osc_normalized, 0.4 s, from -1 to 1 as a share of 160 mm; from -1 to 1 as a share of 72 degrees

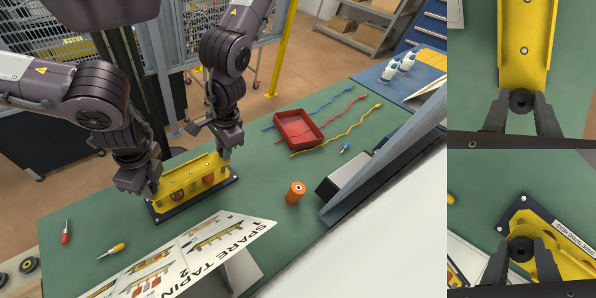R 461 -103 118, 0 0 -100, -69 73 0, 27. L 461 109 118, 0 0 -100, -100 3 0, 27. Base. Camera 760 -99 581, -52 36 -78, 54 84 3

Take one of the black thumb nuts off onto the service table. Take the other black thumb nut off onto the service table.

[0.000, 0.001, 0.003, -0.002, -0.001, 0.238, 0.73, 0.004, 0.000, 0.002, -0.001, 0.001, 0.233, 0.73, 0.000, 0.000, 0.000]
